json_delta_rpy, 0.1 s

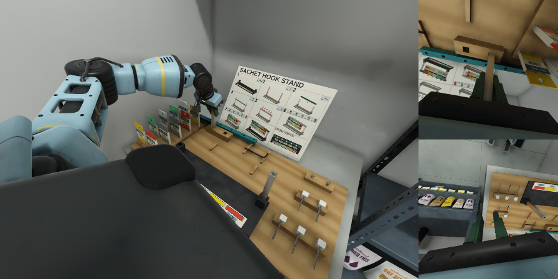R 414 -75 1143, 15 9 -98, -52 85 0, 22. L 548 552 983, 41 9 -91, -19 98 1, 16. Base. Head 51 41. Camera 130 66 1388, 47 58 -66, 78 -63 0

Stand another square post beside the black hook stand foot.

{"left": {"position": {"x": -5.9, "y": -0.8, "z": 19.2}, "grip": 0.00}}
